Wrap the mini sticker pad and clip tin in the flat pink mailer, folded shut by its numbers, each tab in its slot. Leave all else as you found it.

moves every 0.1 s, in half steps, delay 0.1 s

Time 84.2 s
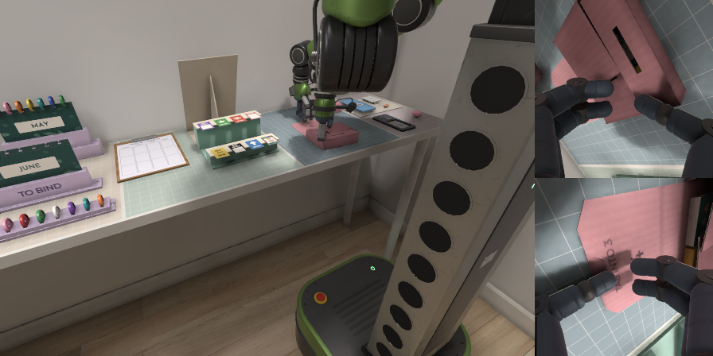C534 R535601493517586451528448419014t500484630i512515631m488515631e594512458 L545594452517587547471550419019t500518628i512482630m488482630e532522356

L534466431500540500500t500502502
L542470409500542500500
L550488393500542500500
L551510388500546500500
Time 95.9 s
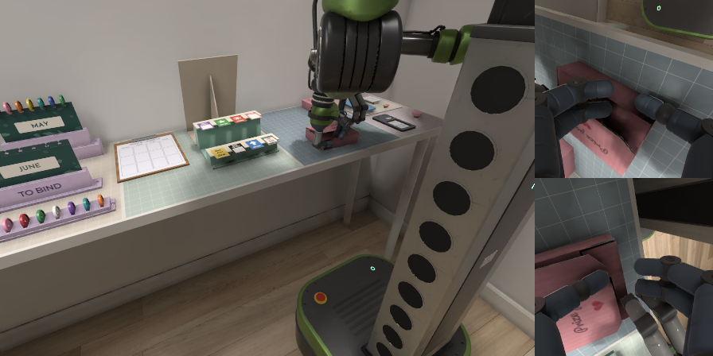C534 R565588452513591460528458414024t500477633i512518630m488518630e642524425 L551598441542586529428551453020t500519630i512482630m488482630e532521350

Rt500502498
R500500500t500503498
Rt500503498
Rt500503498
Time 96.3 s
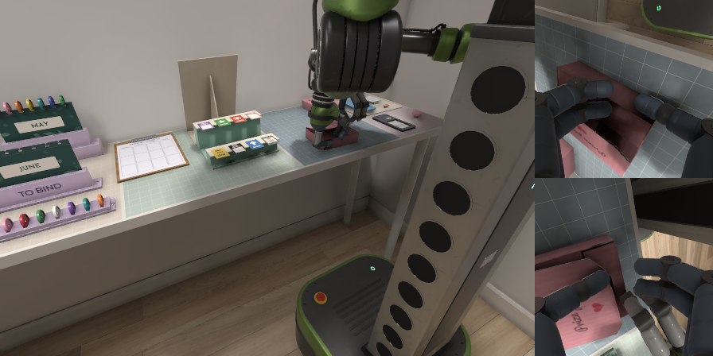C534 R566587452513591460528458414023t500478631i512518630m488518630e642524425 L551598441542586529428551453020t500519630i512482630m488482630e532521350

hold
Rt500502499
hold
R501506498
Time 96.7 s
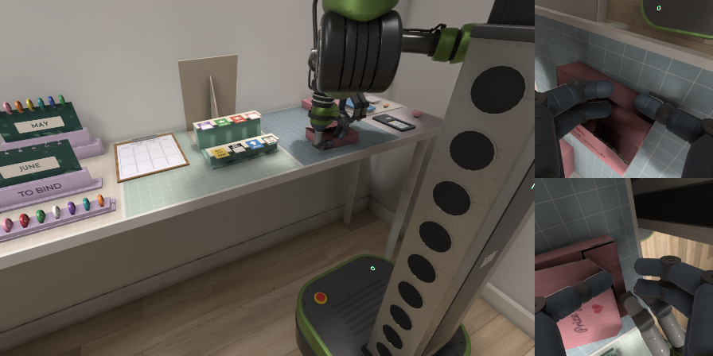C534 R566587452513591460528458414020t500481629i512518630m488518630e642524425 L551598441542586529428551453020t500519630i512482630m488482630e532521350

R502516497
R502526497 Lm500502504
R502530497
R501530498t500499500
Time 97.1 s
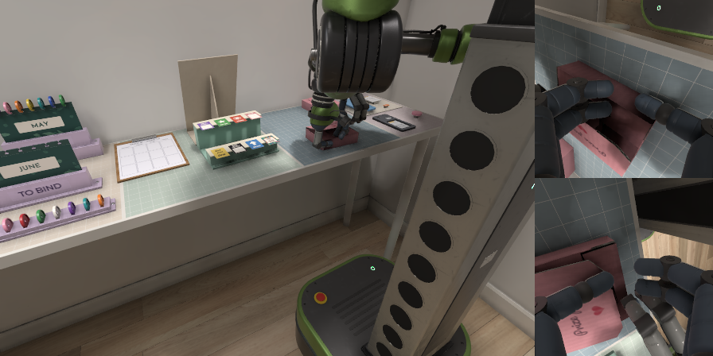C534 R566589452514591460528458414019t500482629i512518630m488518630e642524425 L551598441542586529428551453020t500519630i512482630m488482630e532521350

R501530498
R501528498t500496502
Rt500493505 Lm500502503
Rt500490508
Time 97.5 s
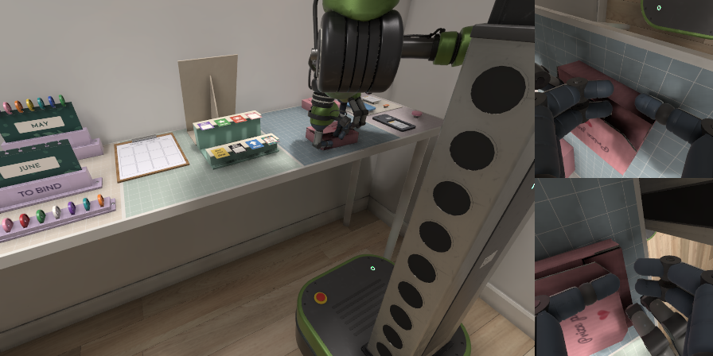C534 R566593452513591460529458414012t500488624i512518630m488518630e642524425 L551598442542586529428551453020t500519630i512482630m488482631e532521351

Rt500487510
Rt500485511
Rt500482511 Lm500501503
Rt500481512
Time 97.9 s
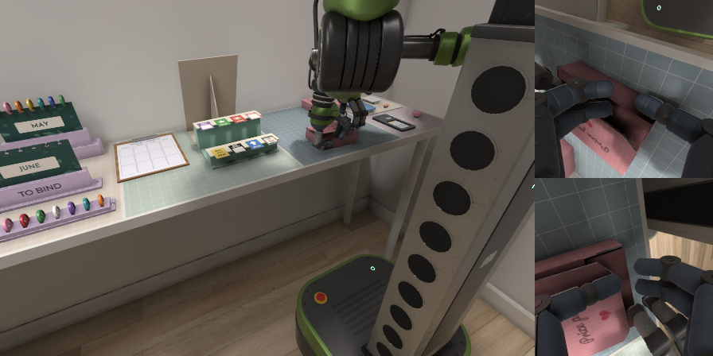C534 R566593452513591461529459413011t500489623i512518630m488518630e642524425 L551598442542586529428551453020t500519630i512482630m488482631e532521351

Rt500479512
R501514496t500477513
R501506496t500475513
R502496494t500474512
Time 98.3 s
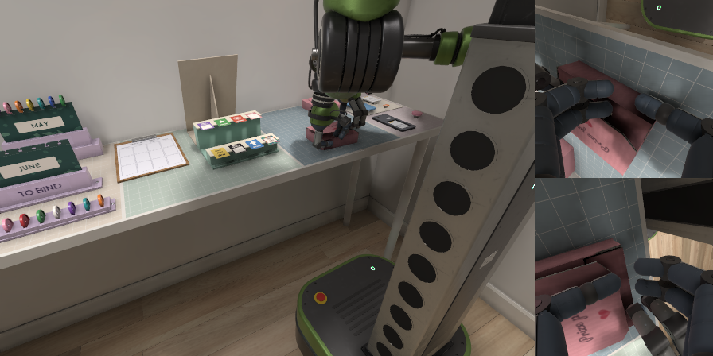C534 R566592452513591461529459413013t500488625i512518630m488518630e642524425 L551598442542586529428551453020t500519630i512482630m488482630e532521351

R502490494t500474511
R501490496t500475509
R501494498 Lm500501503
hold
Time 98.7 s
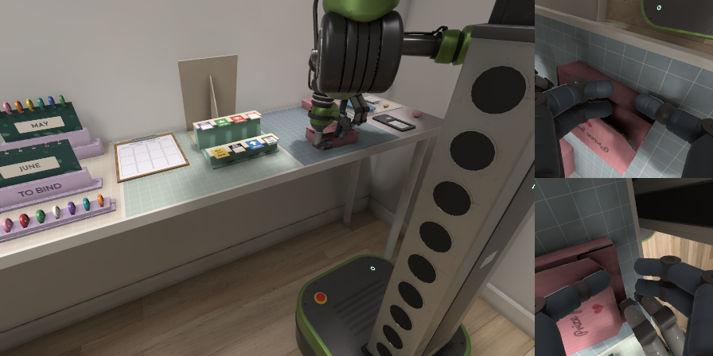C534 R566590451513591461529459414024t500477632i512518630m488518630e643524425 L551598441542586529428551453020t500519630i512482630m488482631e532521351

hold
Rt500488504
Rt500490503
Rt500492503
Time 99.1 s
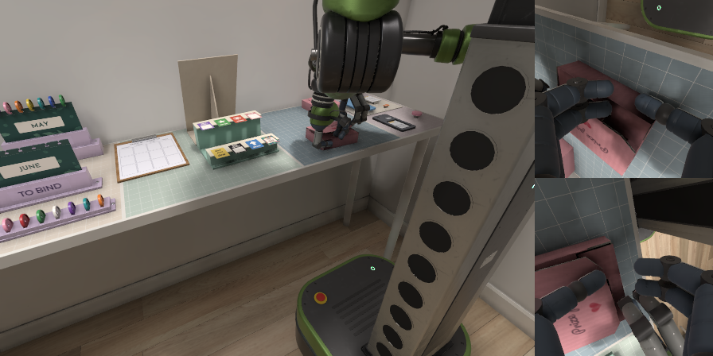C534 R566589451513591461529458414027t500474633i512518630m488518630e643523425 L551598441542586529428551453020t500519630i512482630m488482631e532521351

Rt500493502
R500504503t500495502
R500496507t500496502
R497490510t500498501
Rt500499501
Rt500502499
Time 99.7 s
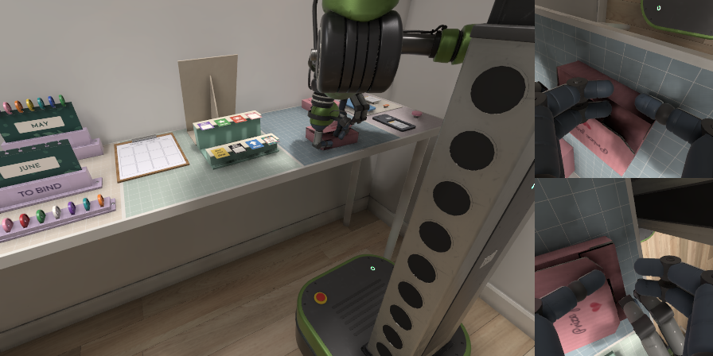C534 R566588452513591460528458414028t500473633i512518630m488518630e642524425 L551598441542586529428551453020t500519630i512482630m488481630e532521351

Rt500504499
R501502498t500505498
R504508495t500506498
R505512494t500505497
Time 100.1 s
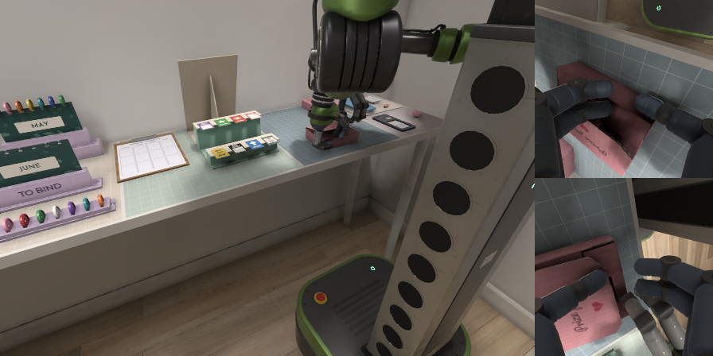C534 R565588452513591460528458414025t500476632i512518630m488518630e642524425 L551598441542586529428551453020t500519630i512482630m488481630e532521350

R505514494t500504498
R502512494t500503498
R501514496
R500512497 Lm500502503
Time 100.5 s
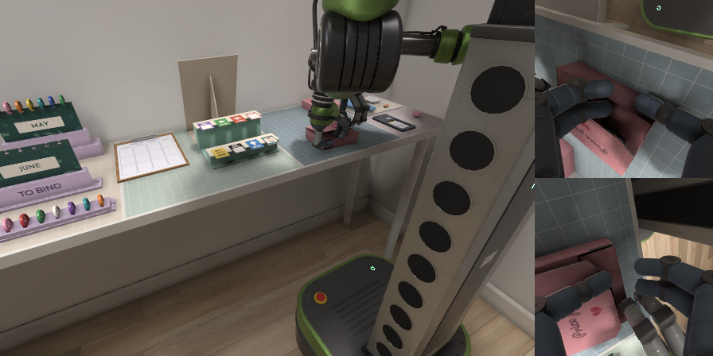C534 R566590451514591460528458414020t500481629i512518630m488518630e642524425 L551598441542586529428551453020t500519630i512482630m488481630e532521350

hold
hold
hold
R502504501
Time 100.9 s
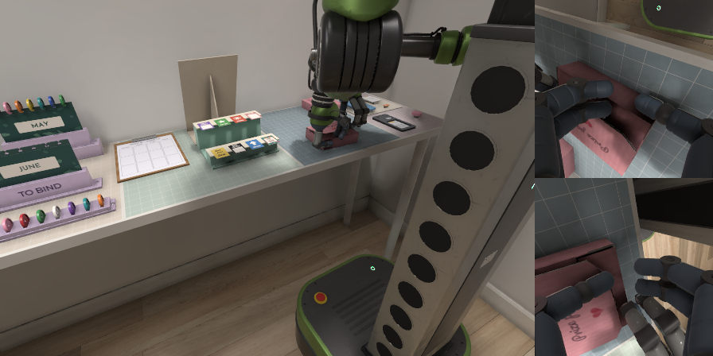C534 R566591451513591460528458414018t500482629i512518630m488518630e642524425 L551598441542586529428551453020t500519630i512482630m488482630e532521350

R502508501t500499501
R502510501
R499510502
Rt500498501
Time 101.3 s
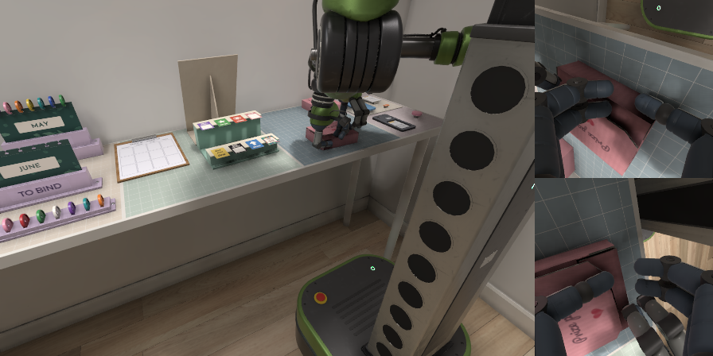C534 R566592451514591460528458414018t500482629i512518630m488518630e642524425 L551598441542586529428551453020t500519630i512482630m488481630e532521350

hold
R500502500
hold
Rt500497501
hold
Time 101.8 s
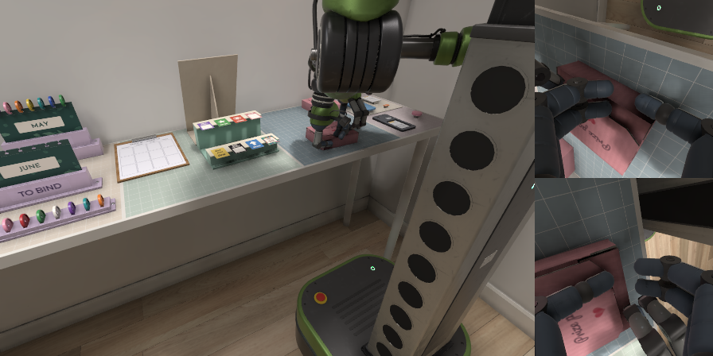C534 R566593451513591460528458414019t500482629i512518630m488518630e642524425 L551598441542586529428551453020t500519630i512482630m488481630e532521351

R502504501
R502506501
R500510503
R499512502
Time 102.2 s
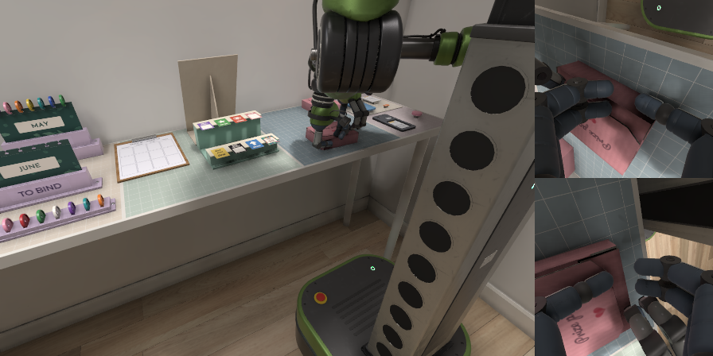C534 R566593451513591460528458414019t500481629i512518630m488518630e642524425 L551598441542586529428551453020t500519630i512482630m488481630e532521351

R500512500t500497502
hold
R501508498
Rt500494504
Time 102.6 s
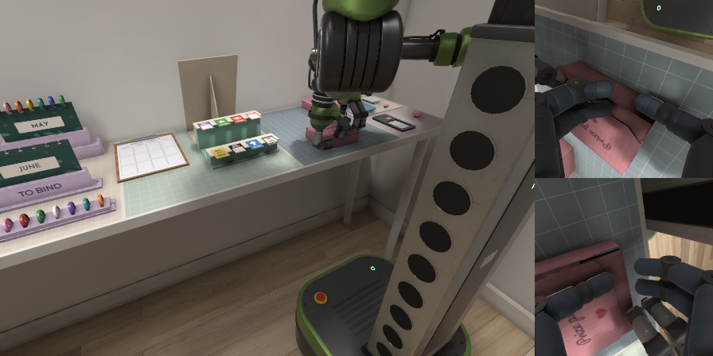C534 R566594451513591460528458414017t500483628i512518630m488518630e642524425 L551598442542586529428551453020t500519630i512482630m488482630e532521351

hold
Rt500493504
Rt500492505
hold
R501506498t500491505
R501498498t500491505
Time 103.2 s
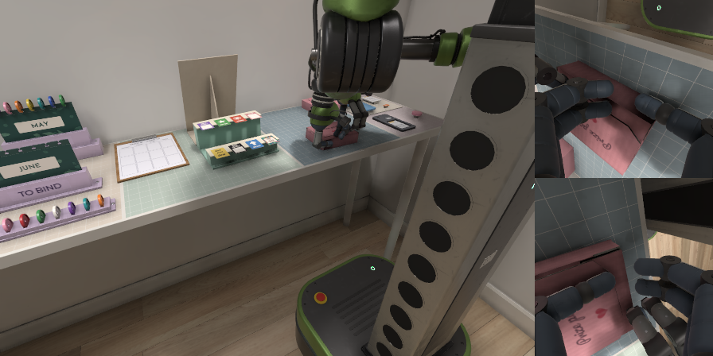C534 R566594451513591461528458414017t500483628i512518630m488518630e642524425 L551598442542586529428551453020t500519630i512482630m488482630e532521351

R500486500t500490506
R500472503 Lm500503503
R499462504
R499468504t500499500
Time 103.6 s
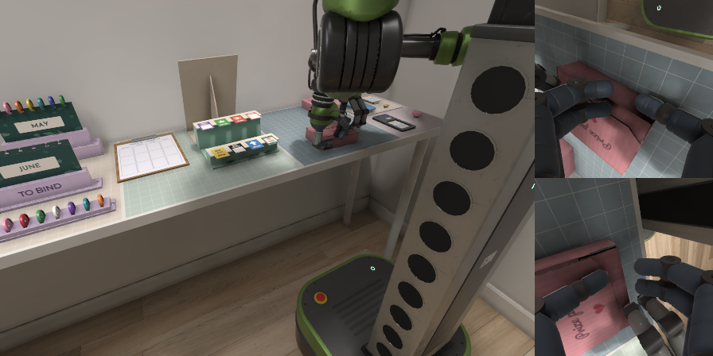C534 R566591451513591460528458414026t500475633i512518630m488518630e642524425 L551598442542586529428551453020t500519630i512482630m488482630e532521351

Rt500505497
R500494500t500507496
hold
hold
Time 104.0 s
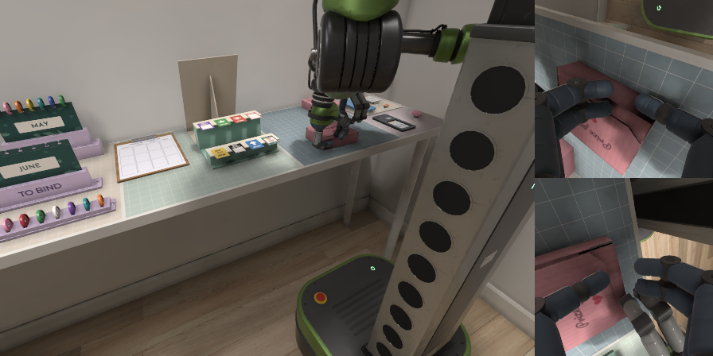C534 R566588452513591460528458414022t500479631i512518630m488518630e642524425 L551598442542586529428551453020t500519630i512482630m488482630e532521351

R505494504t500500499i500502500m500502500 L502500494
R511486506t500496499i500504500m500505500 L503486492t500503500i500497500m500499503
R517478508t500496500m500504500 L507472488m500498502
R518474509t500496500i500504500m500504500 L508460486t500503500i500497500m500496500
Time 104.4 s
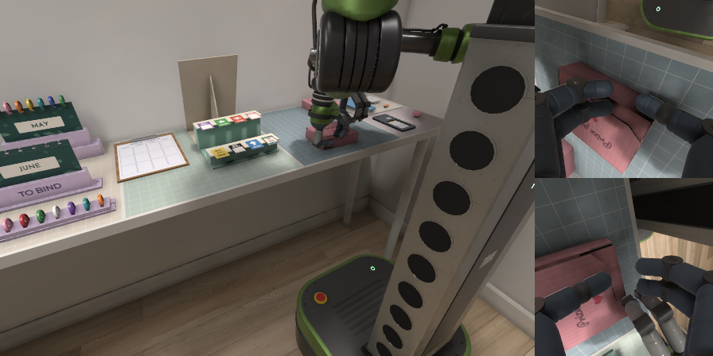C534 R567587452514591460528457414024t500479629i512520630m488520631e643524425 L551596441542586528428550453022t500520630i512481630m488482633e532521350

R523470509t500496500i500504500m500504500 L510452480t500504500i500495500m500494498
R526468509t500496500i500504500m500504500 L509450474t500503500i500497500m500496498
R526466512t500495500i500505500m500505500 L508448466t500506500i500494500m500494498
R528464516 L505448459t500503500i500497500m500497499
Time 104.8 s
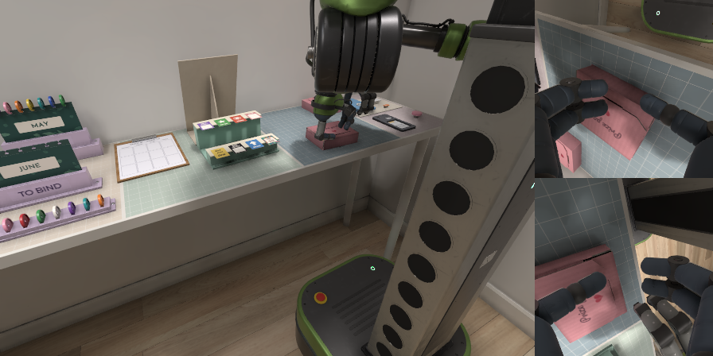C534 R570581454513591460528458414033t500474629i512524630m488525631e645523423 L552588438542587528428550453030t500524630i512477630m488477631e530520347

R530460517t500495500i500505500m500505500 L506446452t500506499i500493500m500493499
R532460517i500504500 L505446449t500505500
R524470511 L506462462t500504500
L503480480m500498500
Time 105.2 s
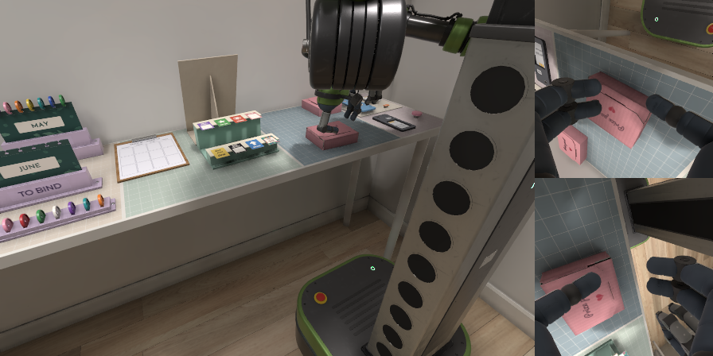C534 R575575457513591460528458414043t500469629i512529630m488530631e647523421 L553579430542587528428550453043t500530629i512471631m488471630e528517339

hold
hold
hold
R500500500 L501500498
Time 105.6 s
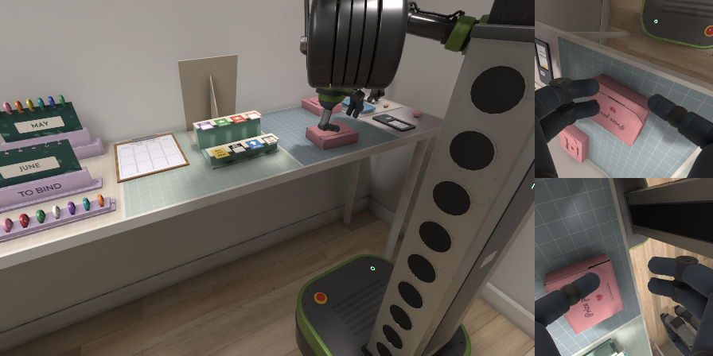C534 R576574458513591460528458414045t500468629i512530630m488530631e647522420 L553578428542587528428550453045t500531630i512469631m488470630e527516337

hold
hold
hold
hold
hold
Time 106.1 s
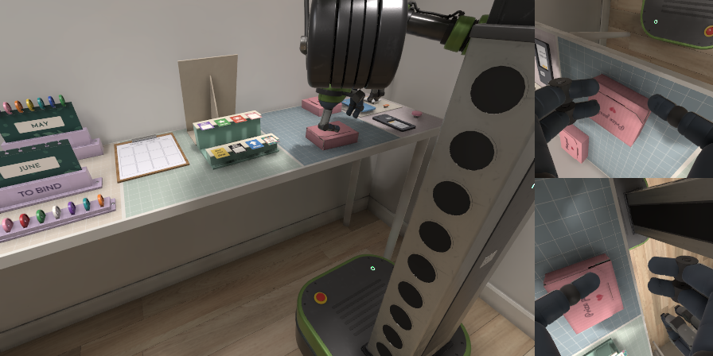C534 R576574458514591460528458414045t500468629i512530630m488530631e647522420 L553578428542587528428550453045t500531630i512469631m488470630e527516337

hold
hold
hold
hold
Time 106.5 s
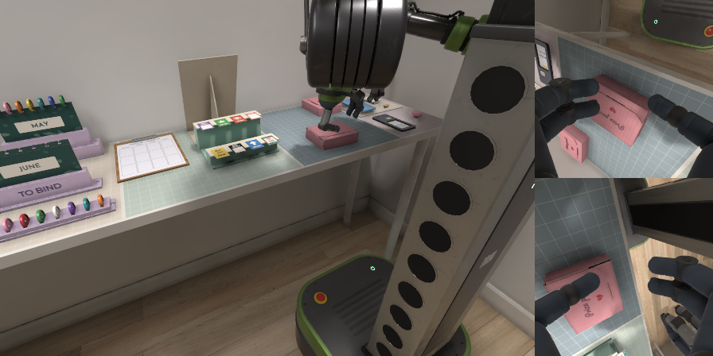C534 R576574458514591460528458414045t500468629i512530630m488530631e647522420 L553578428542587528428550453045t500531630i512469631m488470630e527516337

hold
hold
hold
hold
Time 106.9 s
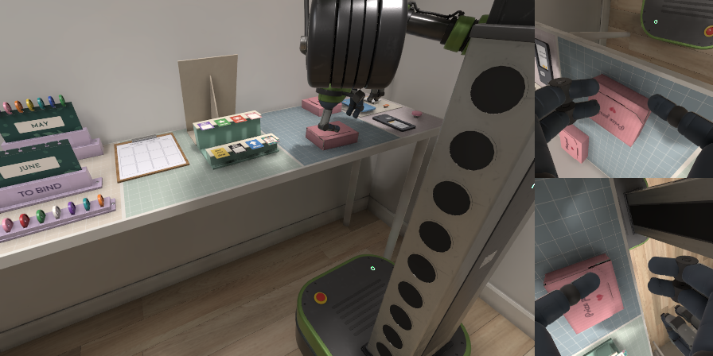C534 R576574458513591460528458414045t500468629i512530630m488530631e647522420 L553578428542587528428550453045t500531630i512469631m488470630e527516337

done
